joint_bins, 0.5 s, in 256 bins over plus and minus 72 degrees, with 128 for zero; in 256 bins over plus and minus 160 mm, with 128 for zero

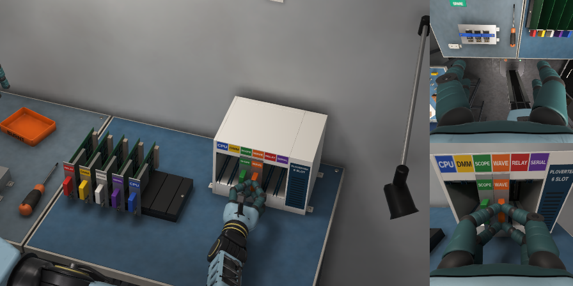R joints 33 57 -55 75 98 25 61, 675 -416 973, 100 0 0, 0 -100 -1, 0, tips 19 -6 130, 19 6 130, -19 7 130, -19 -6 130. L joints 140 25 -127 66 -46 99 -60, 518 195 1266, 0 0 -100, 0 -100 0, 112, tips 19 66 131, 19 -66 131, -19 -66 131, -19 66 131. Torso joints 744. Base. Camera -527 -668 2197, 72 21 -66, 30 -96 2

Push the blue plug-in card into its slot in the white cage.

113 133 130 158 156 145 92 48 128 120 128 128 137 129 128 137 130 128 119 129 129 128 128 129 128 128 128 255 128 128 128 128 128 128 128 128 128 128 128 128 128 128 128 128
